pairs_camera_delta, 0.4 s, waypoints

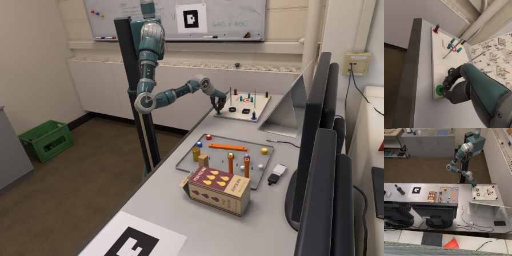R 153 -118 1464, 12 86 50, 84 -36 41, 8, tips 14 35 124, 23 57 125, 6 58 125, -10 43 56, -22 42 51. Base. Camera 1420, -10 -87 -49

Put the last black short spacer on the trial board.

position x=+1 y=+7 z=+4 rotation rx=+0.0 ry=+0.0 rz=-0.1 grip=-8 thumb thumb_x=+2 thumb_y=+11 thumb_z=-3 index index_x=+0 index_y=-5 index_z=-2 middle middle_x=-1 middle_y=-6 middle_z=-2 ring ring_x=+0 ring_y=+0 ring_z=+0 little little_x=+0 little_y=+0 little_z=+0 | base forward=+0 left=+0 turn_left=+0.0
